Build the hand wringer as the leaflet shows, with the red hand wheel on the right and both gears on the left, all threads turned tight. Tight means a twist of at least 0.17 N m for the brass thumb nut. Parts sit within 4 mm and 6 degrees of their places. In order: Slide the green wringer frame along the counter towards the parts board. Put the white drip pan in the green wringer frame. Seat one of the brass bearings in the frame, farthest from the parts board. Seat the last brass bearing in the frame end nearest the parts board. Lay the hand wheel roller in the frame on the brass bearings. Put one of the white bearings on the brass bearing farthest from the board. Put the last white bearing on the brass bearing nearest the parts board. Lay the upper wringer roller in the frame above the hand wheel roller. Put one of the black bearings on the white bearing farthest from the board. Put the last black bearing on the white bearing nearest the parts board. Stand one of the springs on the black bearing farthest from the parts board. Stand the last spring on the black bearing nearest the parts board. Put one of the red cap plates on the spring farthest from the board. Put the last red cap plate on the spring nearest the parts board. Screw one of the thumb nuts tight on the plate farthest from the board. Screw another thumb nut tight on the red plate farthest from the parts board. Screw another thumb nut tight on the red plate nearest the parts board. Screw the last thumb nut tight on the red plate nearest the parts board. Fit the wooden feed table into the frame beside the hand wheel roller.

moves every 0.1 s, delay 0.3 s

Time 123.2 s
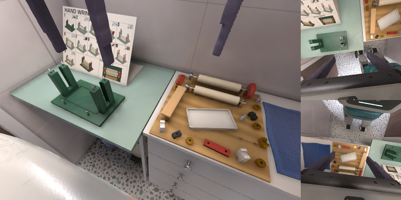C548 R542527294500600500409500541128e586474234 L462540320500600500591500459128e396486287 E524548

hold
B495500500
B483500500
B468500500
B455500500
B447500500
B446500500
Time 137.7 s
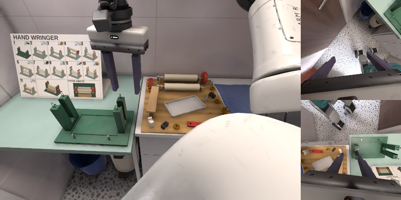C542 R484565333500600500403500524069e559503339 L403542221500600500567500574128e415488147 E452542

R538526520500520499500
R539527520500520499500
R538527520501519499500
R538526520501519499500
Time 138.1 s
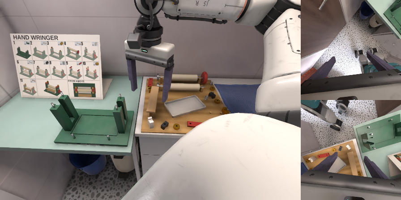C542 R500577342499600500414499550108e576516339 L403542221500600500567500574128e415488147 E452542

R539526520500519499500
R539526520500519500500
R538526520501519500500e522526480
R535524518501517499500e517517482
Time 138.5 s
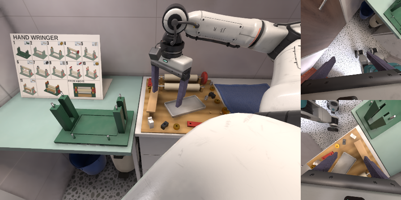C542 R517588351500600500432500574108e589533334 L403542221500600500567500574128e415488147 E452542

R530520516500515499500e513514485
R519515512500510500500
R510512506501505499500
R505507502501502499500
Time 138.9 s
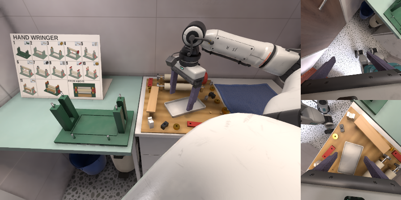C542 R533600359500600500455500589108e599545326 L403542221500600500567500574128e415488147 E452542

hold
hold
R499500500
hold
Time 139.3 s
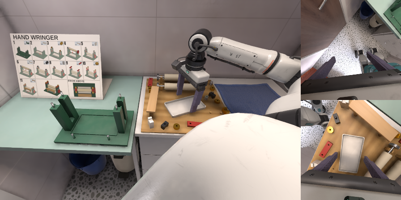C542 R539605363500600500465500594108e602547322 L403542221500600500567500574128e415488147 E452542

hold
hold
R500507499
R499513498
R499514499
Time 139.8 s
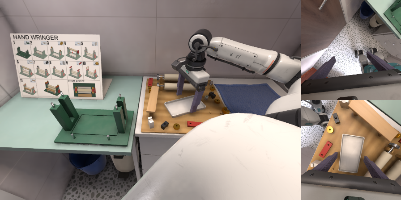C542 R539605363500600500465500594108e602547322 L403542221500600500567500574128e415488147 E452542

R500510500
hold
R500501500
hold
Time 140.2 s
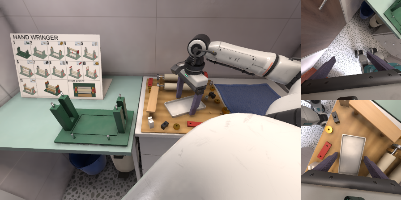C542 R539609362500600500465500594108e602547322 L403542221500600500567500574128e415488147 E452542

R500500500500500500470
hold
hold
hold
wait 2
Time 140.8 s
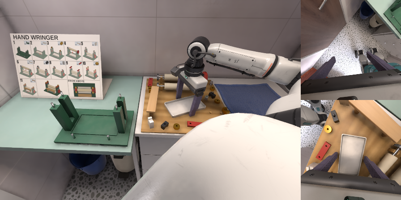C542 R539610362500600500465500594108e602547322 L403542221500600500567500574128e415488147 E452542

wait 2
R500491500
R499481500
R494469498500501500500
R487461496499502500500
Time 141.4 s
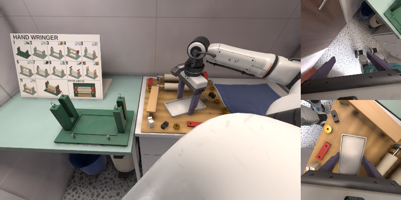C542 R539610362500600500465500594089e602547322 L403542221500600500567500574128e415488147 E452542

R475462493499503500500
R464467490500505500500
R458469488500505500500
R457470487500505500500
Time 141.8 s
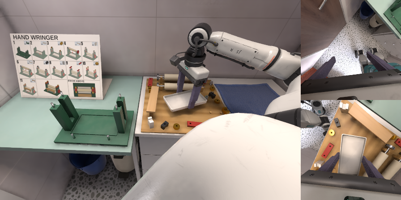C542 R536598362500600500466500594089e600545325 L403542221500600500567500574128e415488147 E452542

R457471487499506500500
R456472487500506501500e465467517
R455474487500506501500
R454476487500506501500
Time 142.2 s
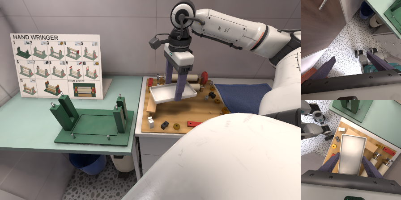C542 R519584357500600500473500596089e589533335 L403542221500600500567500574128e415488147 E452542

R452480487500506500500
R451483486500505501500
R450487486500505501500e455476503
R449491486500506501500e454477500
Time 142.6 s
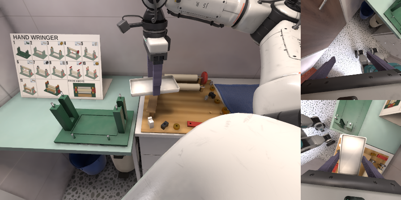C542 R500572351500600500483500599089e573519341 L403542221500600500567500574128e415488148 E452542

R448494485500506501500e452482498
R448497485500506501500e452487496
R449499486500506501500e452490493
R450501486500505501500
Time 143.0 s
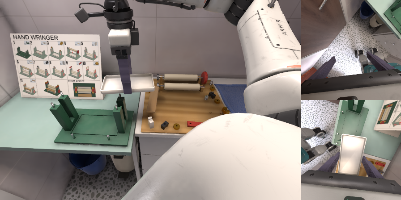C542 R478567344501600500492500600089e552508343 L403542221500600500567500574128e415488147 E452542

R457507488501504501500
R466514491501504501500
R480527495
R492541498
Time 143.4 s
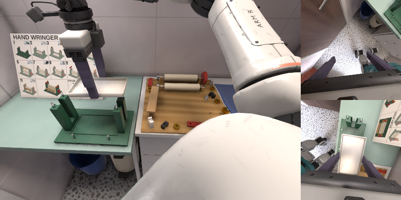C542 R456566338501600499500501600089e530504339 L403542221500600500567500574128e415488147 E452542

R498549500
R500552501
R500550500e497517505
R501546500
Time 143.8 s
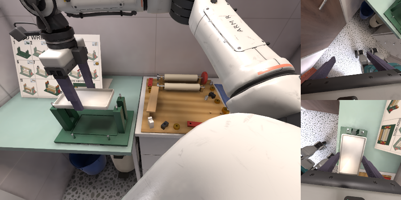C542 R446577335500600500504500600089e521508339 L403542221500600500567500574128e415488147 E452542

R500535500
R500523500
R500510500
hold
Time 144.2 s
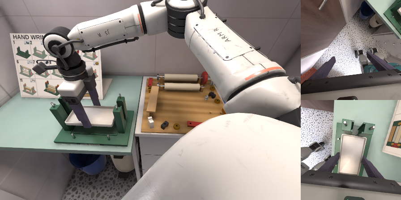C542 R446599335500600500504500600089e519516341 L403542221500600500567500574128e415488147 E452542

R500500500
hold
hold
R500499500
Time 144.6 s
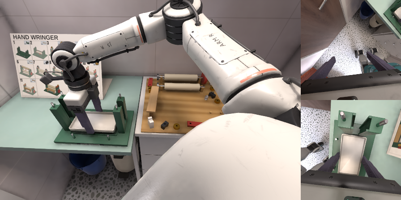C542 R446605335500600500504500600089e518519342 L403542221500600500567500574128e415488147 E452542

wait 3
R501503501
R503507501500501500500
R503508500
R501506500
hold
hold
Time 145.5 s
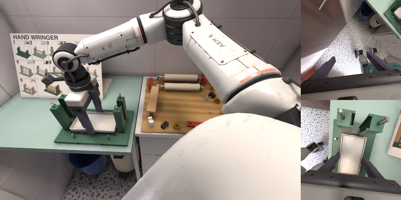C542 R446607335500600500504500600089e518519342 L403542221500600500567500574128e415488147 E452542

hold
R500500500500500500513
hold
hold
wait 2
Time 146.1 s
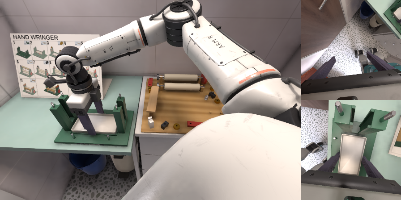C542 R446608335500600500505500600089e518520342 L403542221500600500567500574128e415488147 E452542

hold
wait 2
R500491500
R501482501500501500460
R506479506500504500460
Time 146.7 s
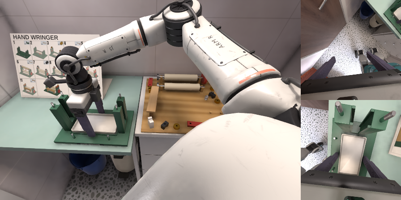C542 R446608335500600500505500600102e518520342 L403542221500600500567500574128e415488147 E452542

R512483513500509500460
R520489522500515500500
R526493528500519499460
R529495531500522499466
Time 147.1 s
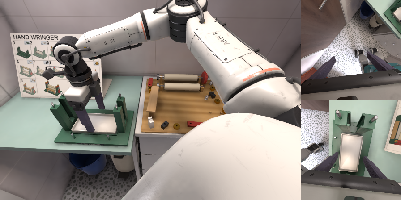C542 R448601337500600500509500600099e521518342 L403542221500600500567500574128e415488148 E452542

R530495533500523500500e529497504
R531495534500524500500e529498503
R531495533500524500500e527500502
R531495533500523499500e525501501
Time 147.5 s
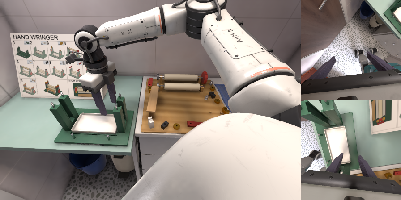C542 R459598349500600500538500593054e531517345 L403542221500600500567500574128e415488147 E452542

R531495533500523499500e523501500
R531495533500523500500
R530495533500523500500
R531495533500523499500
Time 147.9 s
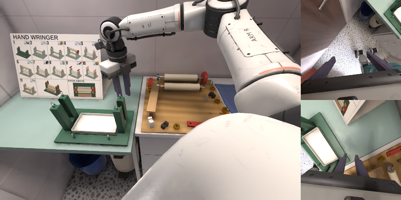C542 R473596364500600500568500573032e543516346 L403542221500600500567500574128e415488147 E452542

R531495533501523499500
R530496532501523500500e514509501
R528499530500522500500
R522511524500517499500
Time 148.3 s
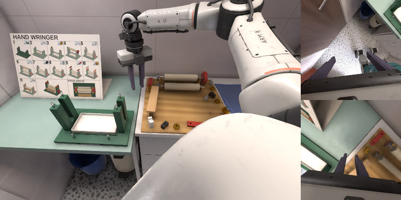C542 R486594378500600499589501545032e552518346 L403542221500600500567500574128e415488147 E452542

R515521517501511499500
R508524509501506499500
R503520504
R500512501
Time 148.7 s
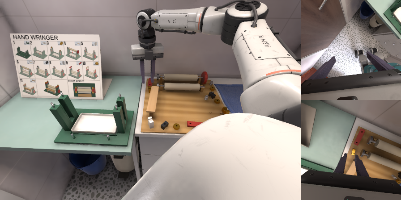C542 R497596390500600499598500518032e557521346 L403542221500600500567500574128e415488147 E452542

R500504500
hold
hold
hold
